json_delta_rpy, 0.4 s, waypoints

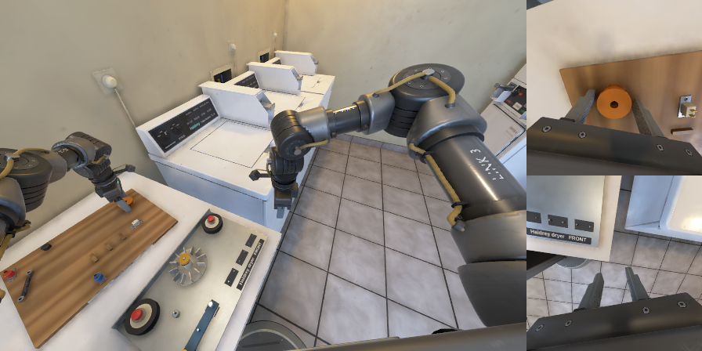R 470 -93 128, 0 0 -100, 99 -13 0, 39. L 629 520 26, 0 0 -100, -84 -54 0, 67. Base. Camera 132 -7 612, 72 -6 -69, -9 -100 0

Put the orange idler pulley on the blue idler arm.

{"right": {"position": {"x": -0.1, "y": 0.1, "z": 0.0}}, "left": {"position": {"x": 0.0, "y": 0.1, "z": -1.8}, "rotation": {"roll": 0.0, "pitch": 0.0, "yaw": 0.5}, "grip": 0.38}}
